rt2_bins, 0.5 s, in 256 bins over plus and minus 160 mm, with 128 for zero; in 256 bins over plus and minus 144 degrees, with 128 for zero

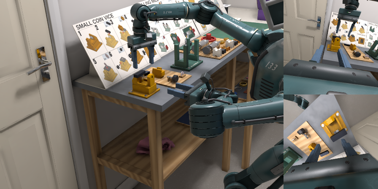R 557 -211 114, 0 -1 -100, 79 62 0, 68. L 428 -46 74, 85 -53 1, -53 -85 -1, 46. Base. Camera 404 1112 621, 11 -89 -44, -99 -10 -6

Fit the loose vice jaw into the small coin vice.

0 98 73 128 128 128 84 98 128 128 128 128 128 128 149 128 128 128
